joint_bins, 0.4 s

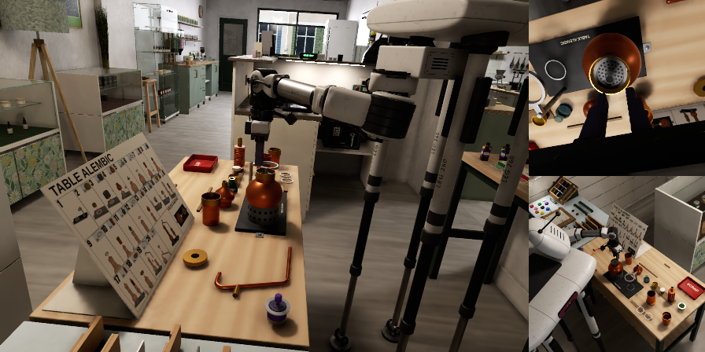R joints -58 94 82 126 82 93 133, 625 -40 202, 1 -1 -100, 37 93 0, 25. Torso joints 665. Base. Camera 922 867 511, -31 -88 -35, -95 31 6

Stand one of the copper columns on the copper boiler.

161 123 145 66 143 122 158 184 128 128 128 128
